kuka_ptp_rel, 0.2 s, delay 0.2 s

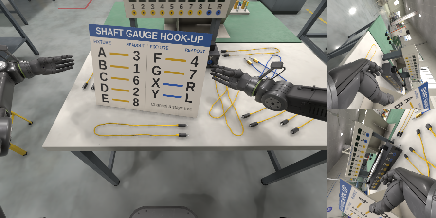R joints 95 68 -120 108 74 16 130, 562 -187 167, 26 95 17, 85 -14 -51, 59, tips 13 4 105, 18 76 105, 3 75 105, -10 76 102, -24 77 91. L joints 57 41 -18 30 117 -81 31, 640 381 155, 7 -98 16, -86 2 51, 59, tips 13 -4 105, 18 -76 105, 3 -75 105, -10 -76 102, -24 -77 91. Torso joints 696. Base. Head 0 53. Camera 129 0 508, 60 0 -80, 0 -100 0

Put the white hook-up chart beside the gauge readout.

L: PTP_REL {A1 -1.44, A2 1.01, A3 -2.64, A4 4.02, A5 3.19, A6 1.38, A7 1.09}
